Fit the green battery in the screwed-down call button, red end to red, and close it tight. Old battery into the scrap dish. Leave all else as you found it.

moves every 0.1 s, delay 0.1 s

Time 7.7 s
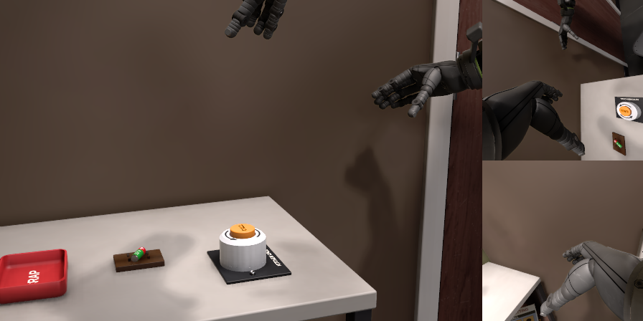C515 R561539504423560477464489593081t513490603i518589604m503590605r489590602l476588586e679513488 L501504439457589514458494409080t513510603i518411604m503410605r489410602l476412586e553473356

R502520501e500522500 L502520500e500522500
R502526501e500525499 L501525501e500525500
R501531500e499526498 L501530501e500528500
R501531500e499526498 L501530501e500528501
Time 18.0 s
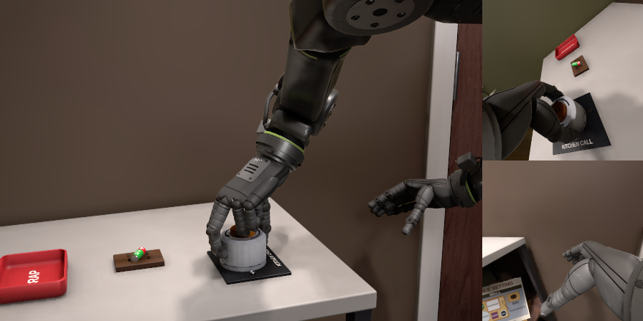C515 R561588504423560477464489593081t513490603i518589604m503590605r489590602l476588586e679563488 L497572440500600501582499557053t512493605i521428605m505427605r492464547l481465543e527488390

Li500499500m500499500e500495502
L502498498500502501500t500501500i500498500m500498500
L502498499500521500500t499501500i500498500m500498500
L502499500500542500500t499501500i500497500m500497500
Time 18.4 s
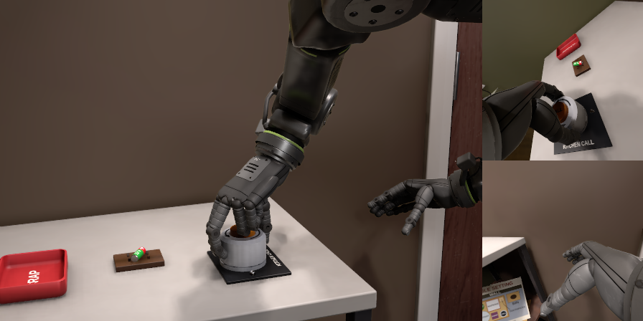C515 R561588504423560477464489593081t513490603i518589604m503590605r489590602l476588586e679563488 L497572440500600500583500556058t513497605i521426606m506425605r492464547l481465543e528487389

L502499500500559500500t499508499i499492500m500492500r500501503l500500501e517508449
L502500501501566500500t500507500i499493500m500494500l501502504e524521439
L502499500501568500500t500504500i499497500m500497500r500502506l500501503e529526437
L501499499501567501500e528519450
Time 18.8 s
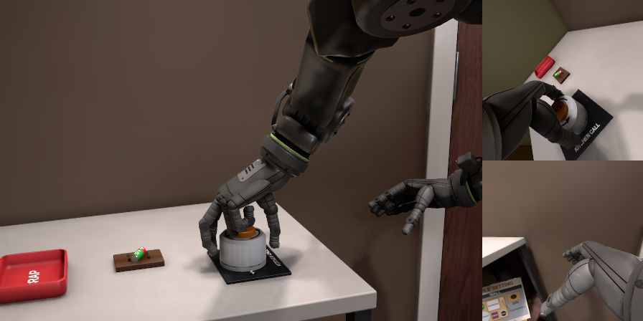C515 R561588504423560477464489593081t513490603i518589604m503590605r489590602l476588586e679563488 L498572440501600500600499501071t512503604i521419606m506419605r492465549l482466545e532489376

L501498498501562501500r500500503l500500501e521510466
L501498499501555501500r500500502l500500502
L500498500502549501500r500500502
L499498501502544501500e500495500
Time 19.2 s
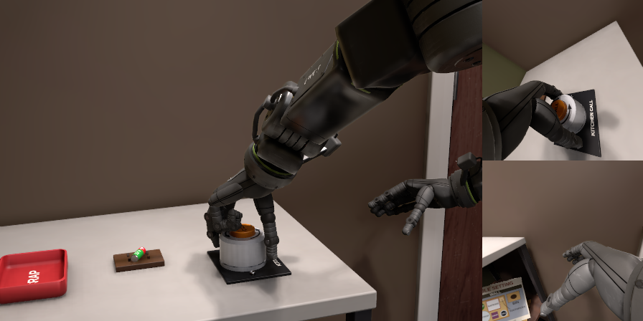C515 R561588504423560478464489593081t513490603i518589604m503590605r489590602l476588586e679563488 L498572439502600498573497431071t512503605i520419606m506419605r492466554l482467547e540493363

L498498501502541501500l501501502e498507501
Re500501501 L499498501501540501500e499521501
L500498500500547500500
L501498500501557500500
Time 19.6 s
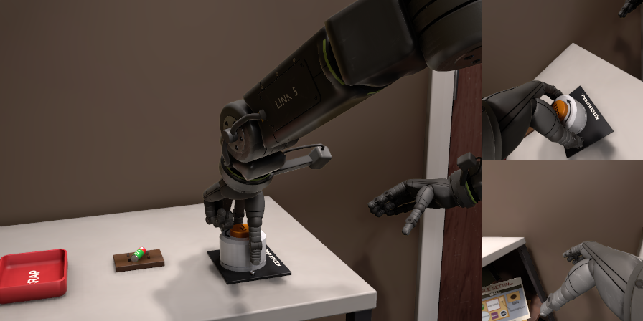C515 R561588504423560477464489593081t513490603i518589604m503590605r489590602l476588586e679563488 L498572439500600499529499404071t512503605i520419606m506419605r492466555l482467549e540495363

L502498502501565499500
L502499503502568499500e478514543
L502499502501567499500
L502499501501564500500e477497555
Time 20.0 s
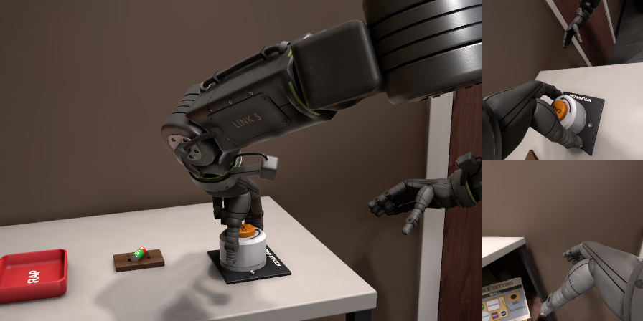C515 R561588504423560478464489593081t513490603i518589604m503590605r489590602l476588586e679563488 L497572439500600499458499409071t512503605i520419606m506419605r492466555l482468550e534502372

L502498501500549500500e482487548
L500497500499528501500
L500498500499511501500
L501499499
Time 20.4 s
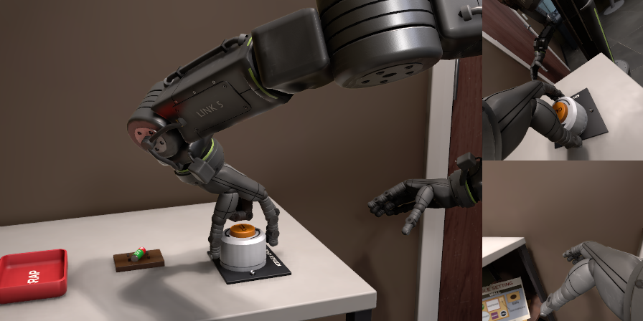C515 R561588504423560477464489593081t513490603i518589604m503590605r489590602l476588586e679563488 L498572440500600501412500452071t512503605i520419606m506419605r492466555l482468550e528500388

hold
Li500499500
L501499500499501500500t500495500i500504500m500505500
L501499501499503500500i500504500e498496507
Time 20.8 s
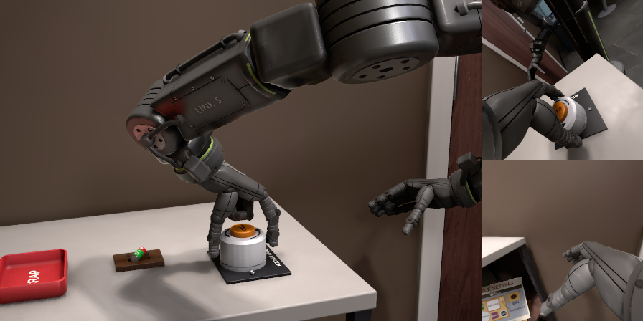C515 R561588504423560478464489593081t513490603i518589604m503590605r489590602l476588586e679563488 L498572439500600500412500453071t512503605i520419606m506419605r492466555l482468550e528499389

L501499501500504500500t500495500m500505500e497494509
Lt500496500i500503500m500505500
Lt500496500i500504500m500505500
L501499500t500496500m500505500
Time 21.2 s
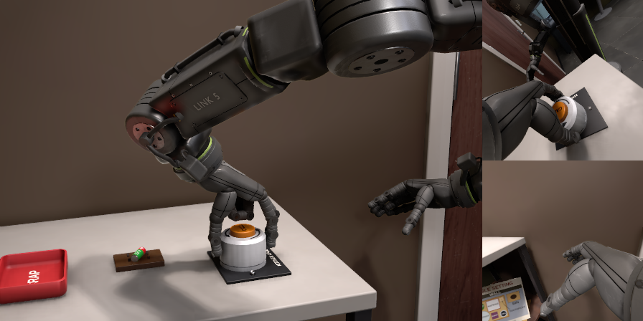C515 R561588504423560477464489593081t513490603i518589604m503590605r489590602l476588586e679563488 L498572440500600500410500457059t513496605i520424606m506425605r492466555l482468550e527498391

L501499500500486500500t500501500i500503500m500499500
L501499500499465500500t500499500i500499500m499500500
L502499500499446500500t500494500i500501500m500503499
L502498499500436501500t501488500i499504500m500506499r500500498l500499498
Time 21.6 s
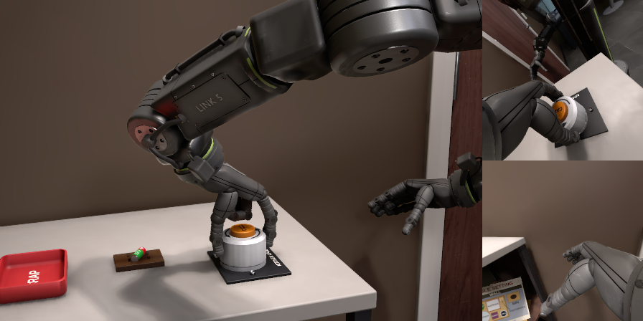C515 R561588504423560477464489593081t513490603i518589604m503590605r489590602l476588586e679563488 L498572440500600500418500443058t512496605i520426606m505425605r492466555l482468550e528498387

L501498499501433501500t501486499i499507500m500508499l501500498
L501498500501432501500r500500497l501500498
L501498500501438500500m500509499l501500498
L501498501502448500500t500490499r500500498l500500498
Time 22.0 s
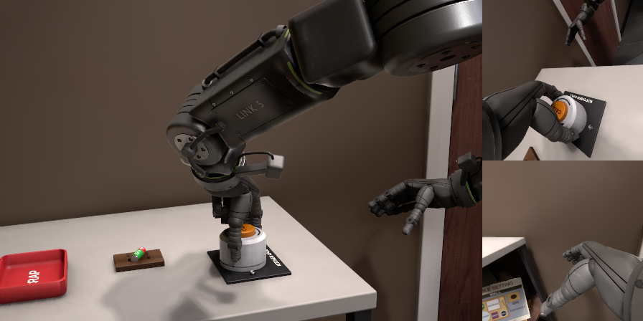C515 R562588504423560477464489593081t513490603i518589604m503590605r489590602l476588586e679563488 L498572439500600498493498400054t513492605i520425605m505425605r492466553l483467548e537493367

L501498501502457501500r500500498l500500498e506482492
L502498501501462500500r500500498l500500498e504487495
L503498501501462500500e505504492
Re500500500 L502499501501460500500r500500498l500499498e507519489
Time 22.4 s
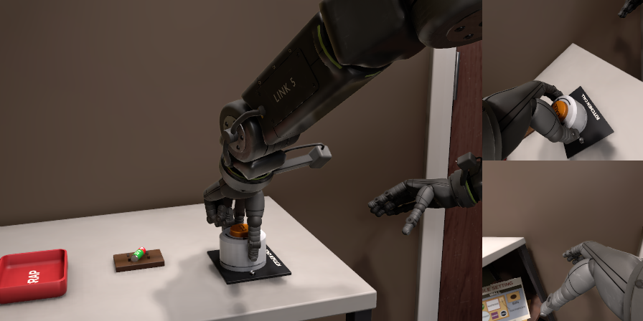C515 R561588504423560477464489593081t513490603i518589604m503590605r489590602l476588586e679563488 L498572440500600499540499408055t514493604i520426606m506425605r492466551l482467545e539489365

L501498500500458501500
L500498500500451501500
L500498500500442501500t501489500r500499499l500499499
L500498500500435501500
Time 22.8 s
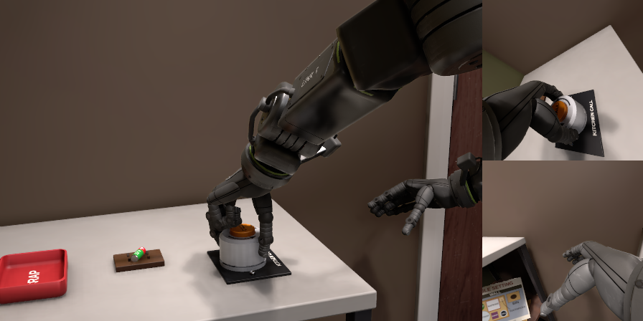C515 R561588504423560477464489593081t513490603i518589604m503590605r489590602l476588586e679563488 L498572440502600500584498446055t513493604i520426606m506425605r492466549l482466543e539496364

L500498500500432501500e477508539
L501499501500432501500r499499499e471491554
Re500502501 L502499501499435500500e470466570
L501498499498451501500e478461562
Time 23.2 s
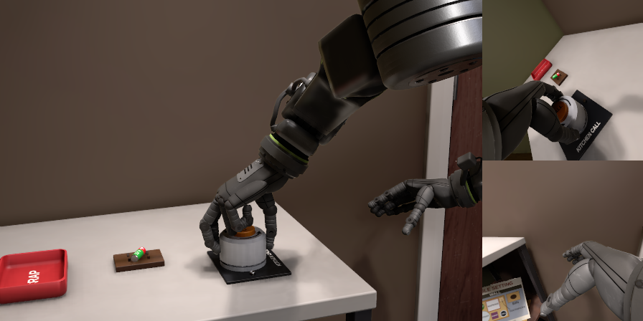C515 R561588504423560478464489593081t513490603i518589604m503590605r489590602l476588586e679563488 L498572440501600502597498524055t513494605i520426606m506426605r492465548l482465543e530494380

L500497498498472501500
hold
hold
L501498499
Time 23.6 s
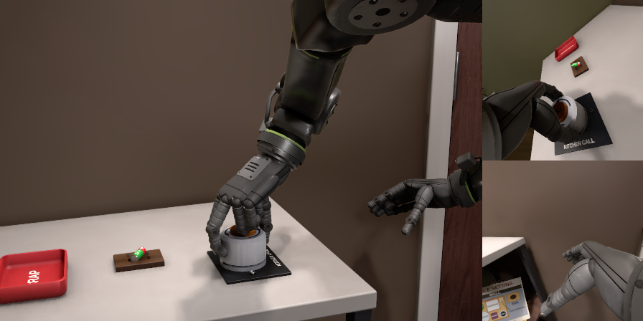C515 R561588504423560477464489593081t513490603i518589604m503590605r489590602l476588586e679562488 L497572440500600500583500555055t513494605i520427606m506427605r491465547l482465543e528488389

L501499500t499486499i500504500m499506499r500499499
hold
hold
hold
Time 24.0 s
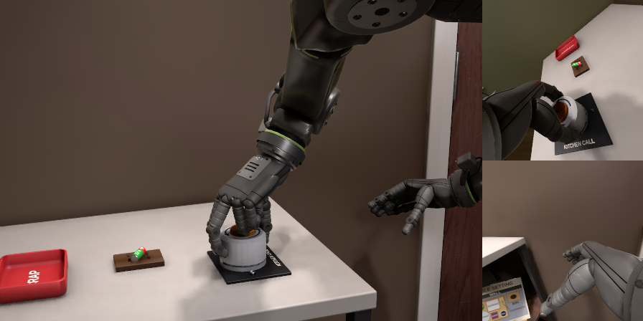C515 R561588504423560477464489593081t513490603i518589604m503590605r489590602l476588586e679562488 L497572440500600500583500556054t513494605i520427606m505427605r491464547l482465543e528488390

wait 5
L501499499500498500500t499492500i500503500m500504500
L501498499500496500500t500499500i500501500m500501500e499496506
Lt500501500i500499500m500499500e499496506
L501498500500501500500t500501500i500498500m500498500
L502499500500516500500t500501500i500497500m500498500
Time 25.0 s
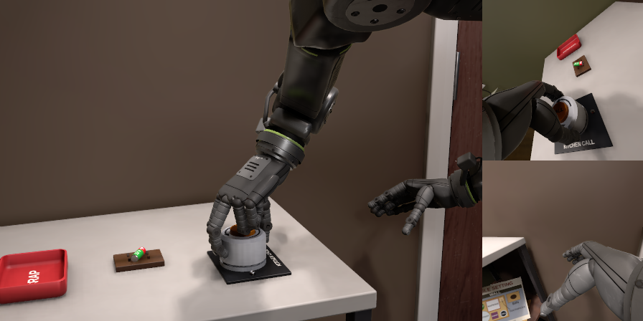C515 R561588504423560477464489593081t513490603i518589604m503590605r489590602l476588586e679562488 L497572440500600500581500558057t513496605i521427606m505426605r491464547l482465543e527487391

L502499500500533500500t500502500i500497500m500497500
L502500500500548500500t500506500i500494500m500494500r500501502l500500501e512503461
L502500500500556500500t499505500i499495500r500501503l500501503e519515447
L502499500501560500500r500503504l500502505e525524441
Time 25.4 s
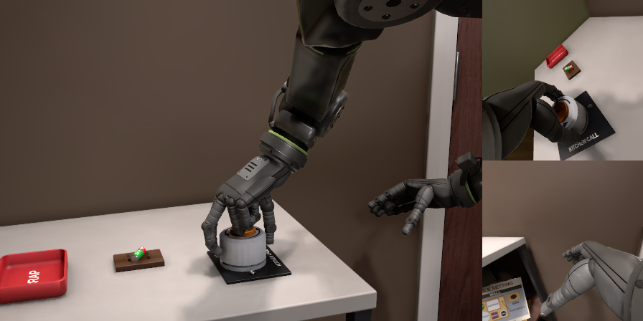C515 R561588504423560477464489593081t513490603i518589604m503590605r489590602l476588586e679562488 L498572440501600500598499522067t513501605i521421606m505421605r491465548l482465543e531488379

L502499499501562500500r500501505e528523445
L501498498501562501500l500500503
L501499499501561501500r500499503l500500502e518504472
L501498500501554501500r500500502
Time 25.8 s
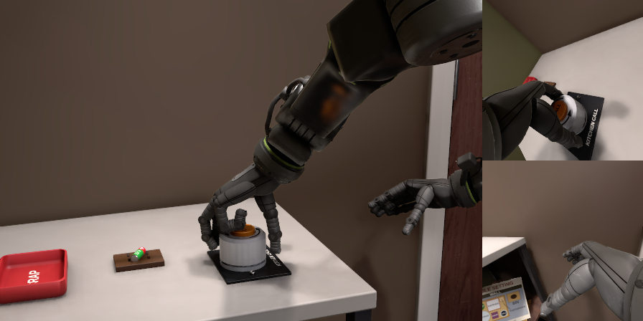C515 R561588504423560477464489593081t513490603i518589604m503590605r489590602l476588586e679562488 L498572440502600499591498458071t513502605i520419606m505419605r492466553l482467548e538493366

L500498501502547501500l501500501
L499498500502541501500r500500501l501500501e500496500
Re500501500 L498498500501540501500r500500501e499511501
L500498500501541500500
